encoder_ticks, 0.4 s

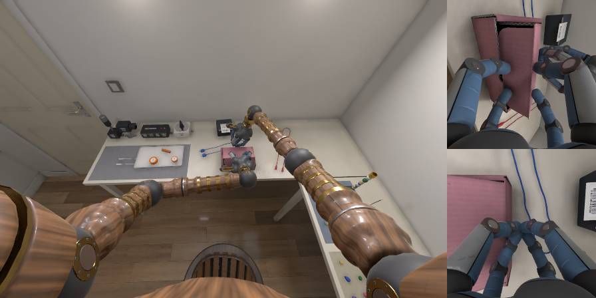R joints 7 53 -51 41 58 -78 58, 820 -21 77, -6 33 -94, 78 -57 -26, 8, tips 0 -13 178, 11 -1 179, 0 15 177, -10 0 177. L joints 27 37 -102 101 -14 -87 -49, 660 -49 118, 77 10 -64, 36 76 55, 64, tips 0 42 179, 41 0 178, 1 -42 179, -42 0 179. Torso joints 567. Base. Camera 112 5 944, 60 5 -80, 8 -100 0
2128,2646,1466,2512,2712,1159,2708,8,0,-13,178,11,-1,179,0,15,177,-10,0,177,2357,2470,890,3192,1885,1053,1490,64,0,42,179,41,0,178,1,-42,179,-42,0,179,567,0,0,2048

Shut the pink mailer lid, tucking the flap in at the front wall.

2129,2646,1466,2513,2711,1159,2709,5,0,-11,177,6,-1,176,0,13,176,-8,-2,176,2335,2473,996,3183,2090,1032,1400,63,0,41,179,42,0,179,0,-42,179,-42,0,179,567,0,0,2048
